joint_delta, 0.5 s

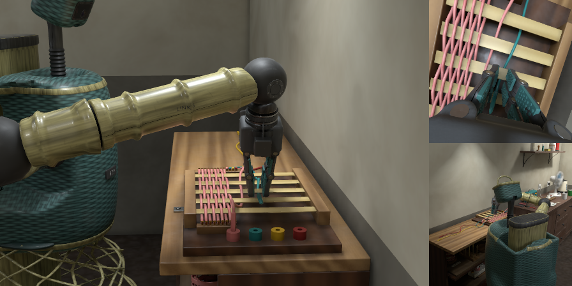R joints 117 58 79 100 -60 -93 -65, 700 -295 64, -8 25 -96, 95 32 0, 18. Torso joints 366. Base. Camera 925 -1334 432, -28 92 -26, 96 29 0

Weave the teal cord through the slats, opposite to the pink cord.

R493506506488528504483482 B500500500
